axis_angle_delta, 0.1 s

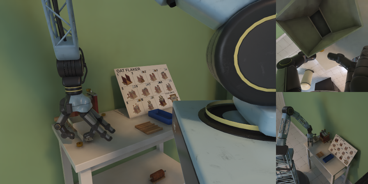R 510 -322 840, 0 0 -100, -100 -7 0, 32, tips 0 -29 158, 30 125 157, 0 27 160, -30 122 160. Base. Camera 216 295 1155, 9 -97 -22, -100 -9 -4

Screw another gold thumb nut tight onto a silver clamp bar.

position: 0.0 -0.1 -0.4; thumb: 0.0 0.0 0.0; index: 0.0 -0.1 0.0; middle: 0.0 0.0 0.0; ring: 0.0 0.3 -0.3
base: 0.0 0.0 0.0
